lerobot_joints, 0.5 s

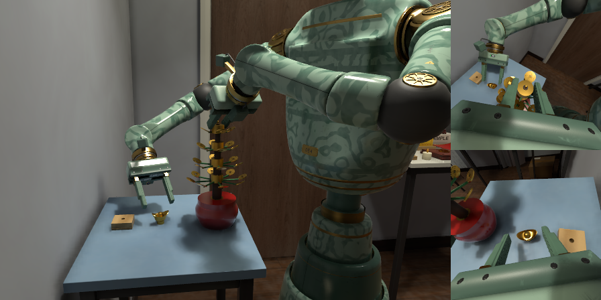R joints 58 34 -74 59 -79 70 -111, 524 -148 57, -2 76 -65, 100 2 -1, 62. L joints 68 28 -72 116 -120 63 -28, 389 -69 266, 2 -77 -64, -100 -1 -2, 30. Torso joints 368. Base. Camera 744 632 383, -46 -86 -23, -88 47 2
{"right_j1.pos": 57.7, "right_j2.pos": 34.0, "right_j3.pos": -73.6, "right_j4.pos": 59.0, "right_j5.pos": -79.1, "right_j6.pos": 69.8, "right_j7.pos": -110.6, "right_grip.pos": 56, "left_j1.pos": 67.8, "left_j2.pos": 28.2, "left_j3.pos": -72.0, "left_j4.pos": 115.7, "left_j5.pos": -120.5, "left_j6.pos": 63.2, "left_j7.pos": -27.5, "left_grip.pos": 27, "t1.pos": 367.6, "forward.pos": 0.0, "left.pos": 0.0, "turn_left.pos": 0.0}

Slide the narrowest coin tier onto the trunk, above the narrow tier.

{"right_j1.pos": 55.7, "right_j2.pos": 31.1, "right_j3.pos": -73.0, "right_j4.pos": 55.6, "right_j5.pos": -78.5, "right_j6.pos": 67.5, "right_j7.pos": -111.0, "right_grip.pos": 56, "left_j1.pos": 68.0, "left_j2.pos": 28.3, "left_j3.pos": -72.1, "left_j4.pos": 115.7, "left_j5.pos": -120.3, "left_j6.pos": 63.5, "left_j7.pos": -27.6, "left_grip.pos": 38, "t1.pos": 367.6, "forward.pos": -0.1, "left.pos": 0.1, "turn_left.pos": 0.0}
